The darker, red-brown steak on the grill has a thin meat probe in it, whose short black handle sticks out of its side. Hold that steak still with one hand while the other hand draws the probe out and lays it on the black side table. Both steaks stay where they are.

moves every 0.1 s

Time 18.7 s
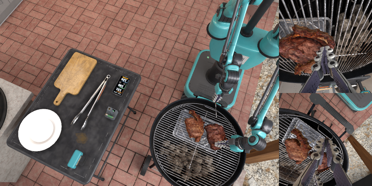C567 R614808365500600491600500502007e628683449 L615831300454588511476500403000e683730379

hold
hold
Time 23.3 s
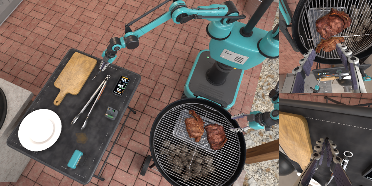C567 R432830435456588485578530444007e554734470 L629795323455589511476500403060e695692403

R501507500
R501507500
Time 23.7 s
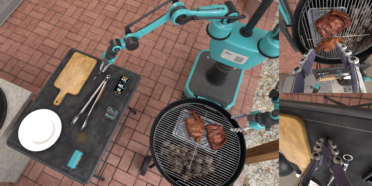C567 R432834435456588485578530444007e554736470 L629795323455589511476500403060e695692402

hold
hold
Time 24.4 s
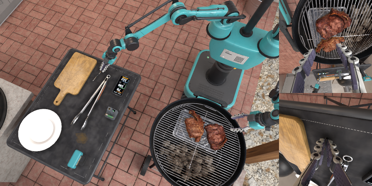C567 R432834435456588485578530444007e553737470 L629795323455588511476500403060e695692402

hold
hold
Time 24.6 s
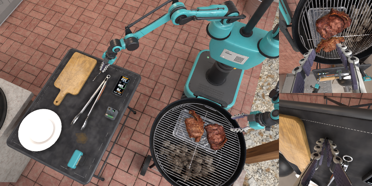C567 R432834435456588485578530444007e553737470 L630794323455589511476500403060e695692402

R501498500500500500519
L501499501
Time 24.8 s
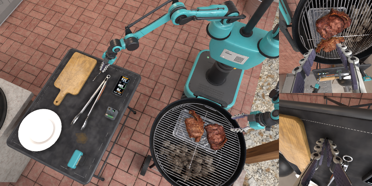C567 R432834435456588485578530444007e553737470 L630794323455588511476500403060e695692402

hold
hold
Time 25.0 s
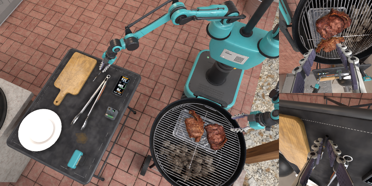C567 R432834435456588485578530444026e553737470 L630795323455588511476500403060e695692402

hold
hold
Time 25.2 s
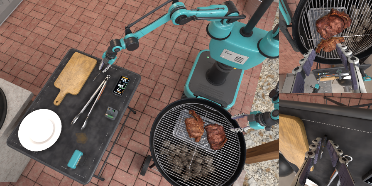C567 R432834435456589485578530444025e554737470 L630795323455588511476500403060e695692402

R502497501
R504493501
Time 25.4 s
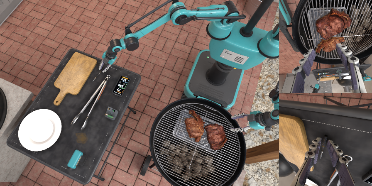C567 R432834435456589485578530444025e554737470 L630795323455589511476500403060e695692402

R508484503
R514473505
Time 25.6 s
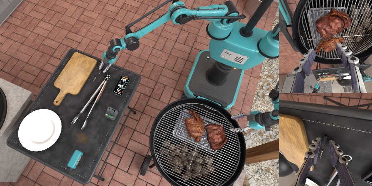C567 R433833435456589485578530444026e554735470 L629795323455589511476500403060e695692403

R520460507
R525449509
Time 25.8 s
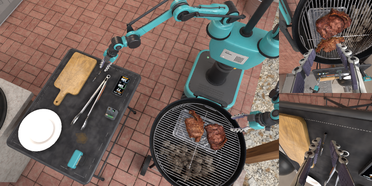C567 R435827436456588485577530444026e556728471 L630795323455589511476500403060e695692403

R529442509500500500534
R531439510
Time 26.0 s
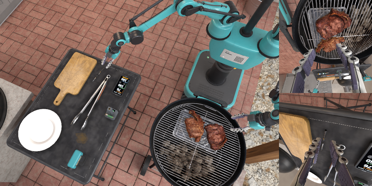C567 R440818438456588485577530444026e560719472 L630795323455589511476500403060e695692402

R530442509
R527448508
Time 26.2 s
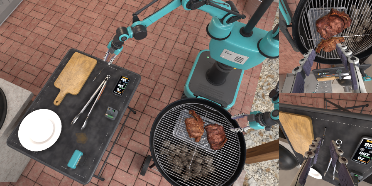C567 R444811439456588485577530444026e566710474 L630795323455588511476500403060e695692402

R521459506
R515470504
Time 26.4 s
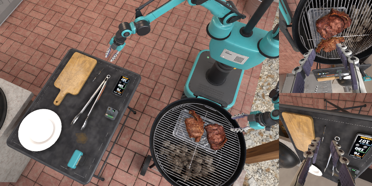C567 R449801440456588485577530444037e570703475 L630795323455588511476500403060e695692402

R510481502
hold
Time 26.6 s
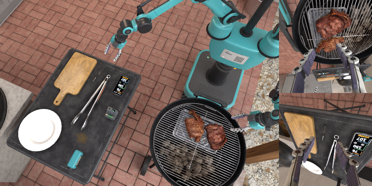C567 R450798440456588485577530444060e572701475 L630795323455589511476500403060e695692402

R503495501
hold
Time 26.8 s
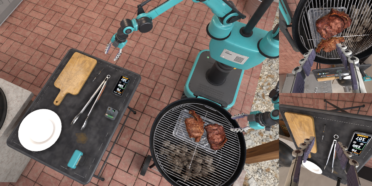C567 R451797440456588485578530444060e573700475 L630795323455589511476500403060e695692402

hold
hold
hold
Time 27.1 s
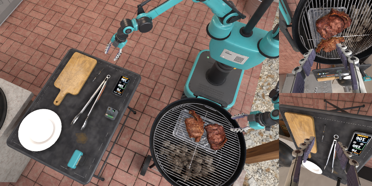C567 R451797440456588485578530444060e573700476 L630795323455589511476500403060e695692402

R502497501
hold
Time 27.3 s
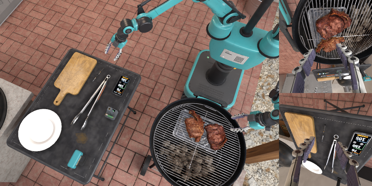C567 R451797441456588485578530444060e573700476 L630795323455589511476500403060e695692402

hold
hold
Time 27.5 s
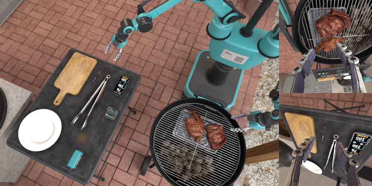C567 R451797441456588485578530444060e573700476 L630795323455589511476500403060e695692402

hold
R501497500
hold
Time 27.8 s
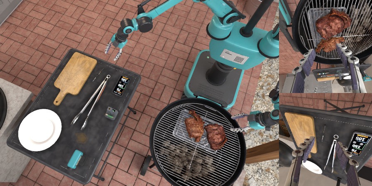C567 R451797441456588485578530444060e573700476 L630795323455589511476500403060e695692402

hold
hold
hold
